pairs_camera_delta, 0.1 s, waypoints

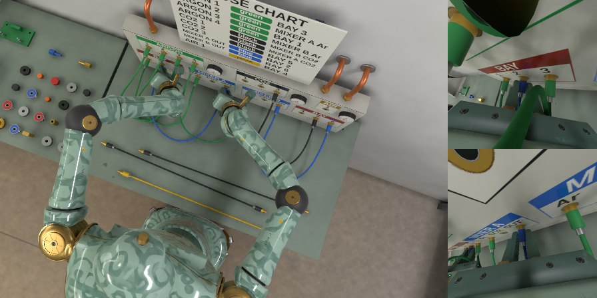R 5 -204 1208, -15 -60 78, 82 37 44, 15. L -227 -289 1221, -30 -69 65, 66 34 67, 15. Base. Camera 2072, 0 -16 -99

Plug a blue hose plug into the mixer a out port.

R: position x=+0 y=+2 z=+0 rotation rx=+1.5 ry=+0.4 rz=+0.5 grip=-14 | L: position x=-2 y=+1 z=+0 rotation rx=-0.6 ry=+0.4 rz=+0.5 grip=-15 | base forward=+1 left=+0 turn_left=+0.0
